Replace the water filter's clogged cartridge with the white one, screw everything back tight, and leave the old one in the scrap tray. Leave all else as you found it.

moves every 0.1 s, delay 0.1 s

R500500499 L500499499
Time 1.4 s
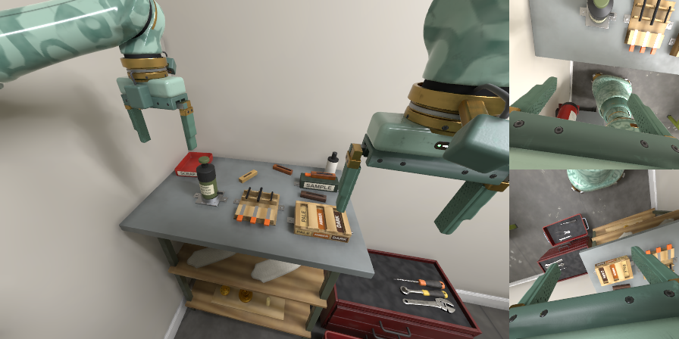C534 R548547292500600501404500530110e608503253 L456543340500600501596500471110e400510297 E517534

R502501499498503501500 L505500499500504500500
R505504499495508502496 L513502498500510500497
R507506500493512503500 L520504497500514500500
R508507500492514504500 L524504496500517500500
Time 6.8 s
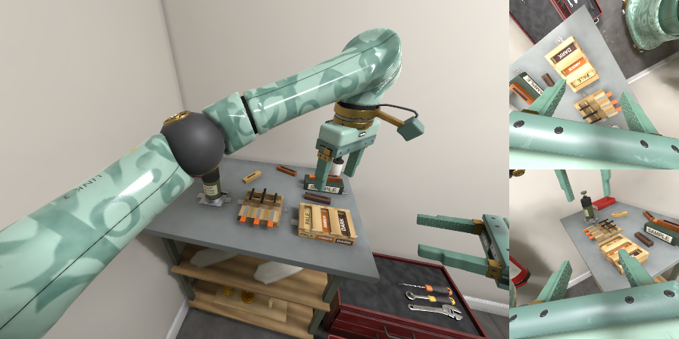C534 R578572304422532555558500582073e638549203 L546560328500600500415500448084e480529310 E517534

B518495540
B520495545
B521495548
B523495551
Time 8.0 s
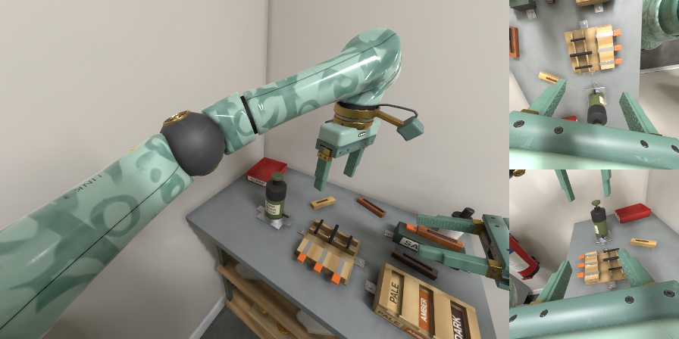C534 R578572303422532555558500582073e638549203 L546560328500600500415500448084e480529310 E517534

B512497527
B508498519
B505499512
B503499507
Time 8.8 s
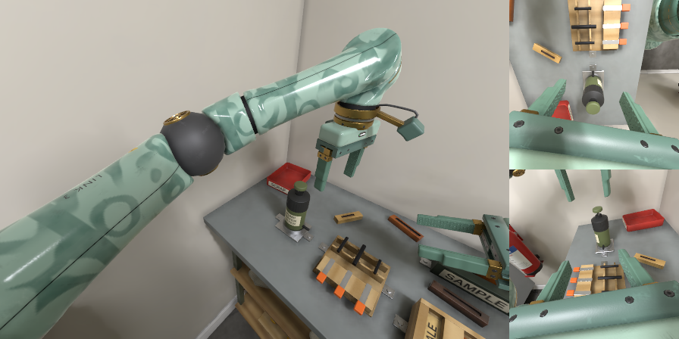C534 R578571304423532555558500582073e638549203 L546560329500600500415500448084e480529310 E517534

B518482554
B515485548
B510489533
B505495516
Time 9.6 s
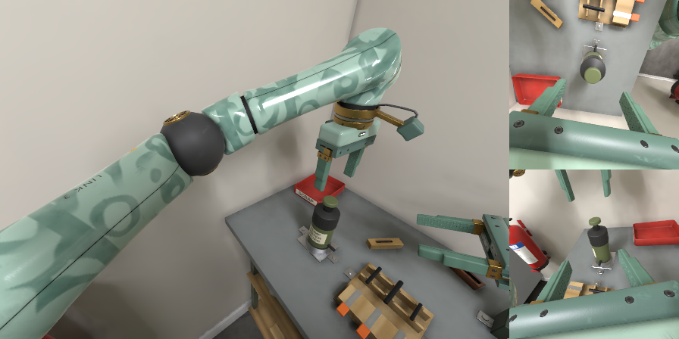C534 R578571303422532555558500582073e638549203 L546560328500600500415500448084e480529310 E517534

hold
hold
E499500
E485504
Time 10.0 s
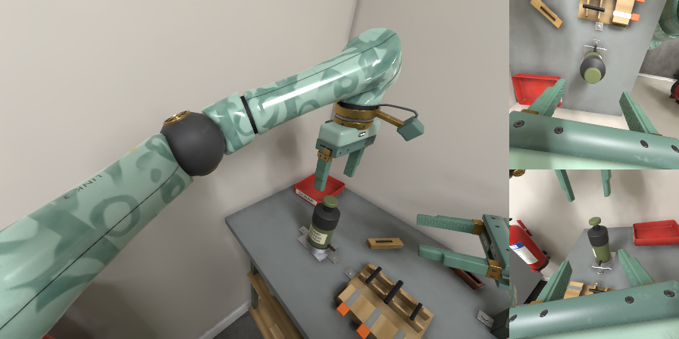C534 R578572303422532555558500582073e638549203 L546560328500600500415500448084e480529310 E517534

E458510
E424518
E393526
E372531
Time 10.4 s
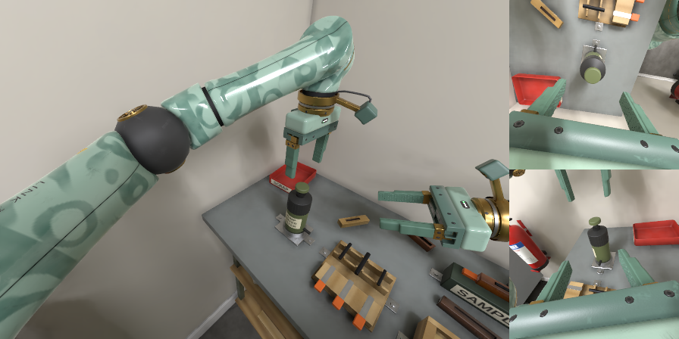C537 R561570317413532538540500592073e639547231 L524559335500600500427500432084e463528304 E506537

E365533
E374531
E396525
E430517
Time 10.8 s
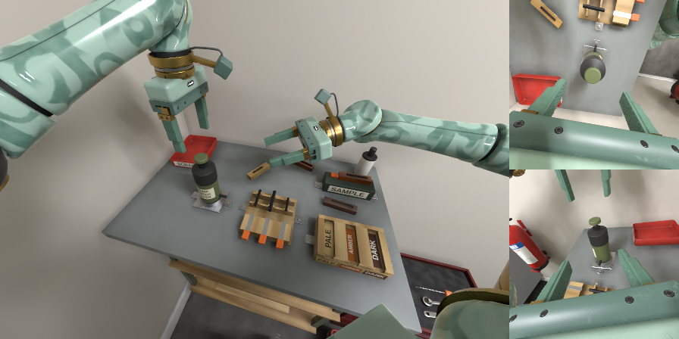C544 R510568336406532492491500600073e620545297 L469556334500600500468500405084e431525277 E477544

hold
hold
hold
hold
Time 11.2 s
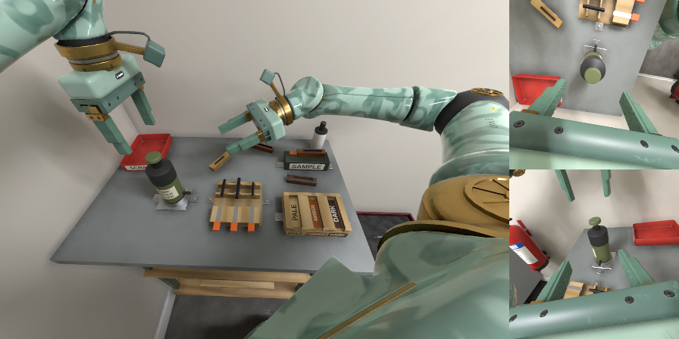C547 R484566335410532469468500595073e600543324 L445555324500600500492500400084e421523259 E463547

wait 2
L500502500500500500496
L501514501500499500500
L502528501500498500500
L501539501
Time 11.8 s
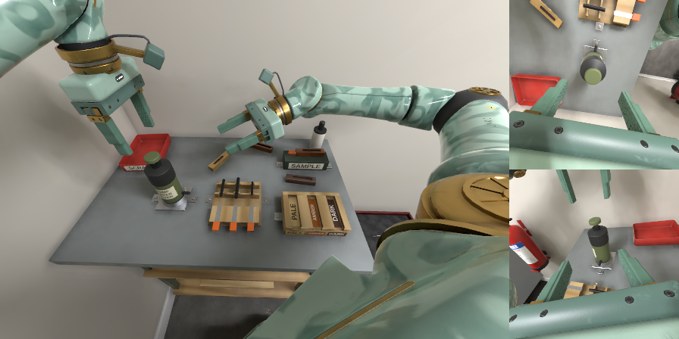C547 R484566335410532469467500595073e600543325 L445557324500600500493500400080e421525259 E463547

L501544501501499500500
L501542500
L500536499
L500529499
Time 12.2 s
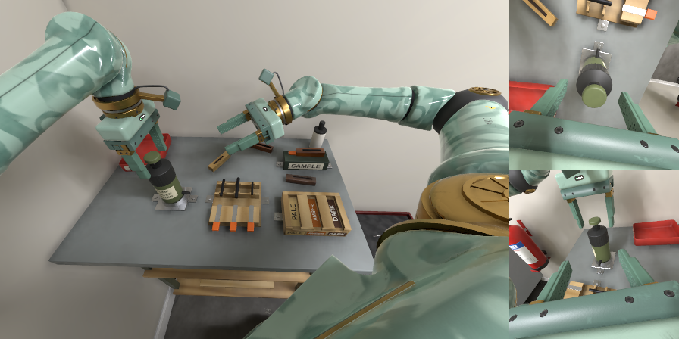C547 R484566335410532469467500595073e600543324 L445575324500600500495500400080e419538259 E463547

L500522499
L500512500
hold
hold
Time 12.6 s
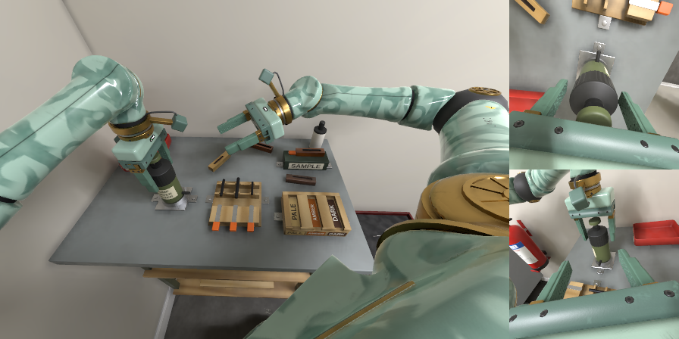C547 R484566335410532469467500595073e600543324 L445585324500600500495500400080e418545258 E463547

L501499499500500500460
L501499499500500500460
L500499499500500500460
L500499499500500500490
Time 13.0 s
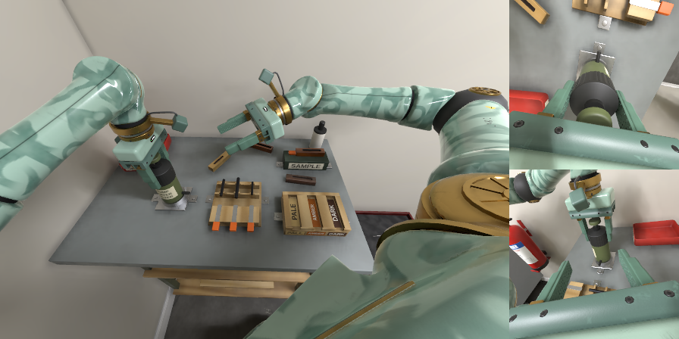C547 R484566335410532469467500595073e600543324 L445585324500600500495500400060e418545258 E463547

L500499499500500500490
L500499499500500500490
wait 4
L500499499500491500500
L500499499500481500500
L500499499500470500500
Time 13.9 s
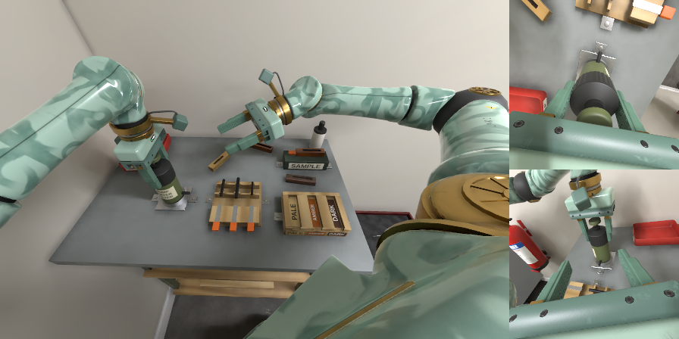C547 R484566335410532469467500595073e600543324 L445585324500600500499500400059e418545258 E463547

L500499499500461500500
L500499499500453500500e498491500
L500499499499448500500
L500499499499447500500
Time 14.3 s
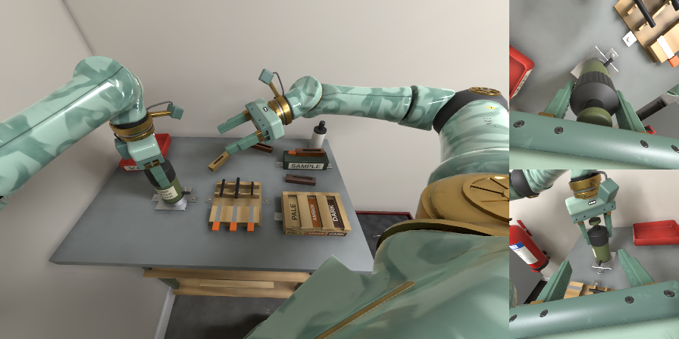C547 R484566335410532469467500595073e600543324 L445585324500600500560501420059e417541258 E463547

L500500499499447500500
L500500499499447500500
L500500499499447500500
L500500499499448500500
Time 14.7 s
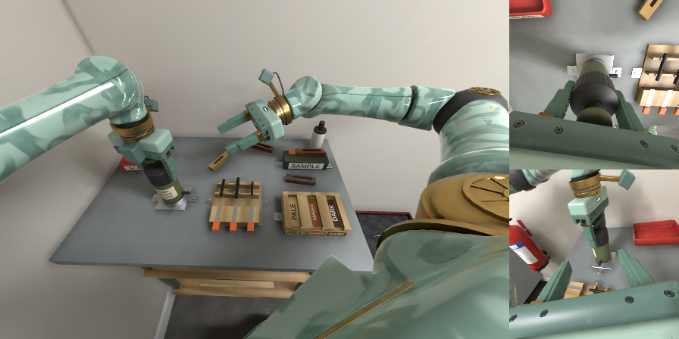C547 R484566335410532469467500595073e600543325 L445585325499600500599501488059e416535258 E463547

L500500499499448500500
L500500498500447500500
L500500498500447500500
L500500498499447500500
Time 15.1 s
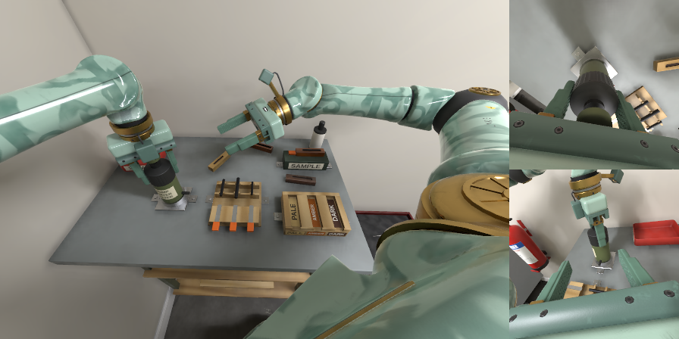C547 R484566335410532469467500595073e600543324 L445585325499600500584500554059e417529257 E463547

L501500498499449500500
L500501498499456500500
L500501498499466500500
L500501498499481500500
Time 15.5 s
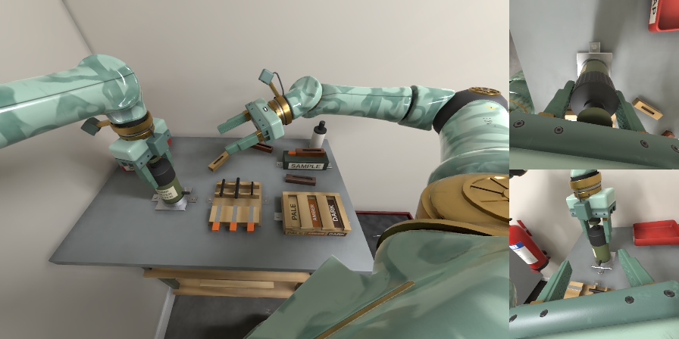C547 R484566335410532469467500595073e600543324 L445584325500600500525500597059e418524257 E463547

hold
hold
L500499499500500500500
hold
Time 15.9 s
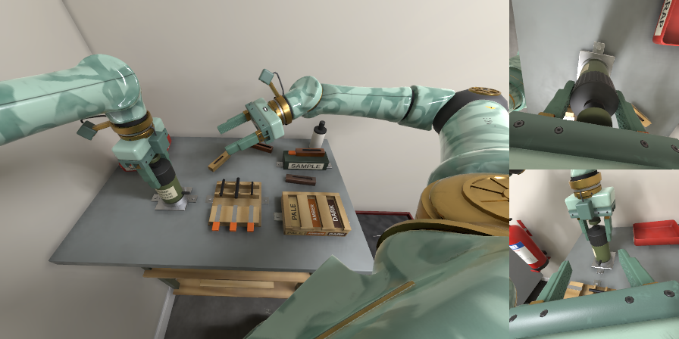C547 R484566335410532469467500595073e600543324 L445584325500600500508500600059e418522257 E463547

hold
hold
L500499499500500500500
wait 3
L500499499500500500514
hold
hold
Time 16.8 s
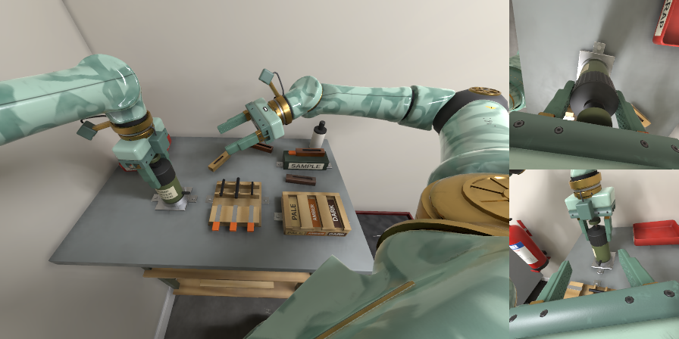C547 R484566335410532469467500595073e600543324 L445584325500600500507500600061e418522257 E463547

hold
hold
L500500499500515500500
L500501499500537500500
L500501499500550500500
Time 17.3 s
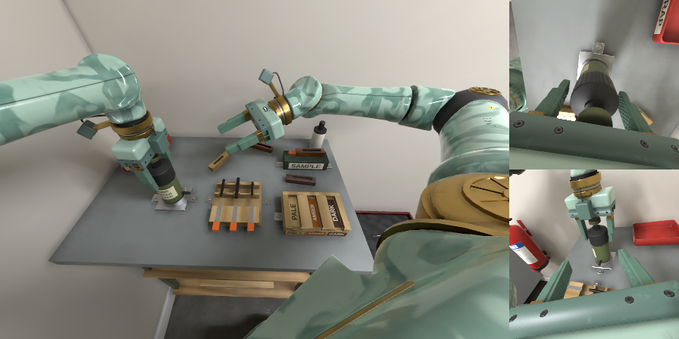C547 R484566335410532469467500595073e600543324 L445584325500600500516500599073e418523257 E463547

L500500499500553500500
L501500499500553500500
L501500499500553500500
L500499500500553500500
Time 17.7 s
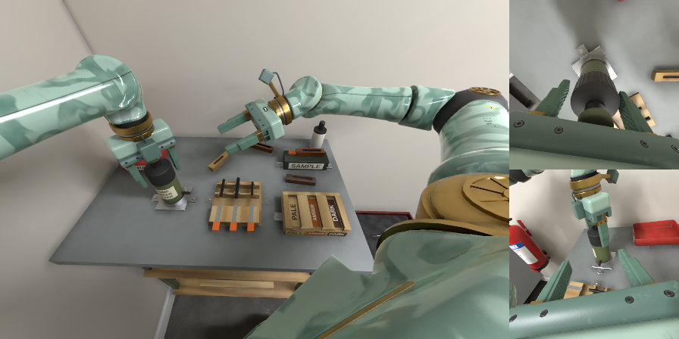C547 R484566335410532469467500595073e600543324 L445585324500600500574500567073e417529257 E463547

L500499500500553500500
L500500500500553500500
L500499500501553500500
L500499500501553500500
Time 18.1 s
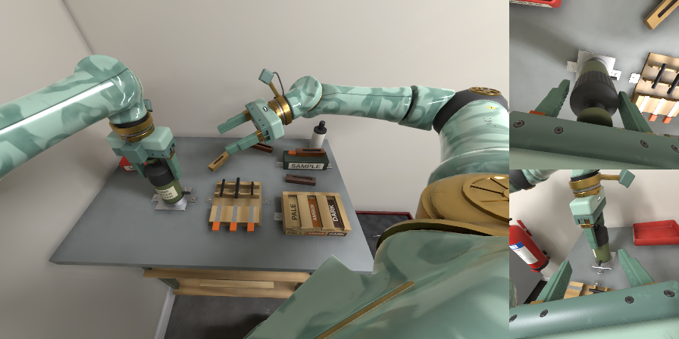C547 R484566335410532469467500595073e600543324 L445585324500600500599500484073e417535258 E463547

L500500499500553500500
L501500499500553500500
L500499500500553500500
L500499500500552500500
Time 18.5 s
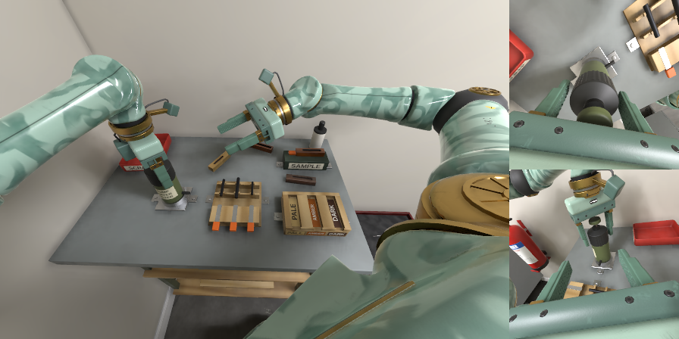C547 R484566335410532469467500595073e600543324 L445585324500600500557500418073e417541258 E463547

L500500500501552500500
L500499500501553500500
L500499499501553501500
L500500500501553501500
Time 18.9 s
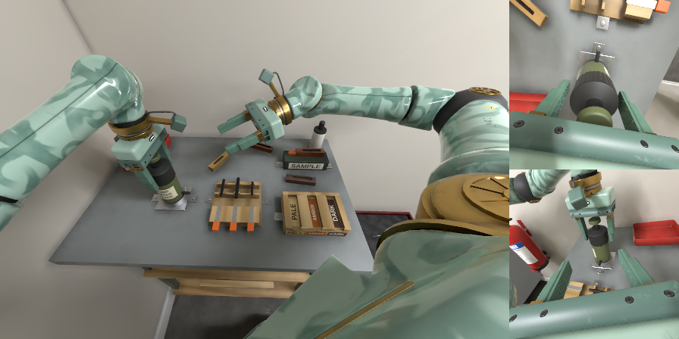C547 R484566335410532469467500595073e600543324 L445585324501600500481500402073e419546258 E463547

L500500500500553500500
L500500499500553500500
L500499499500553501500e503505500
L501499500501553501500e501500500
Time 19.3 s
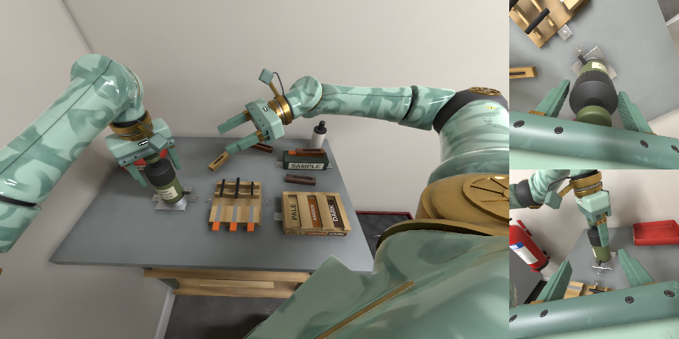C547 R484566335410532469467500595073e600543324 L445585324501600500416500446073e421551259 E463547

L500499500500553500500e500499500
L500500499500553500500e500500500
L500500500500553500500e500500500
L500499500500547500500
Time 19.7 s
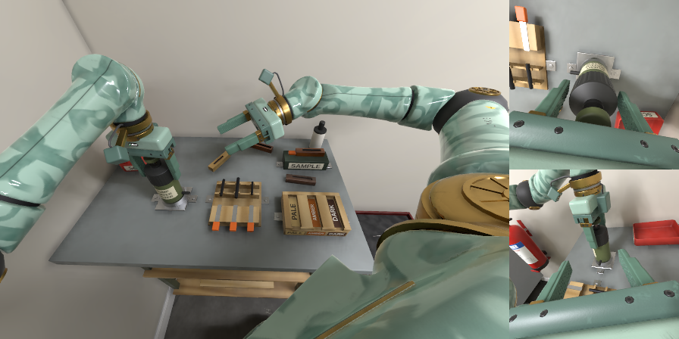C547 R484566335410532469467500595073e600543324 L445585324500600500403500522073e421551259 E463547

L500499499500539500500
L500499499500525500500
L500500499500510500500
hold
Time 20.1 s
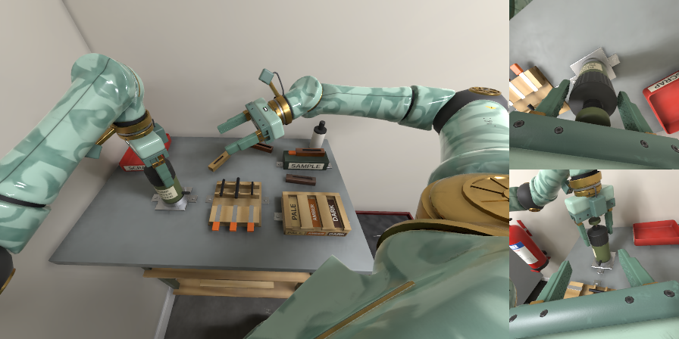C547 R484566335410532469467500595073e600543324 L445585324500600499431500572073e422552259 E463547

L500500500500500500460
L500499500500500500460
L500499499501500500460
L499499500501499500490
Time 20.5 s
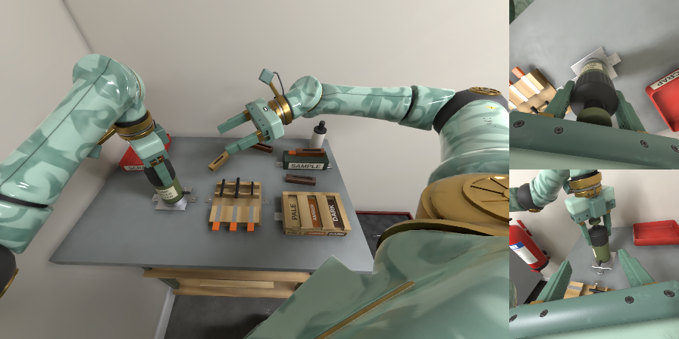C547 R484566335410532469467500595073e600543325 L445585324500600499432501573059e423553259 E463547

L499499500500499500490
L499499500500491501490
L499499500500478501500
L499499500500464500500
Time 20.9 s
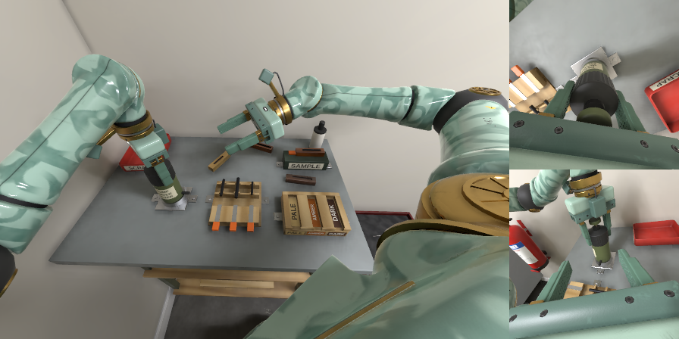C547 R484566335410532469467500595073e600543325 L445585324501600499428501570059e422552259 E463547

L499499499500453500500
L499499499500447500500
L499499499499445500500
L500499499499444500500
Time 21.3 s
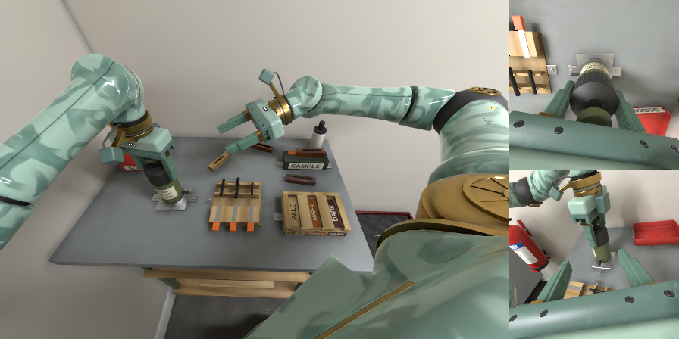C547 R484566335410532469467500595073e600543324 L445585324501600500401500513059e419548258 E463547

L500499499499444500500
L500499499499444500500
L500500499499445500500
L500500499499446500500
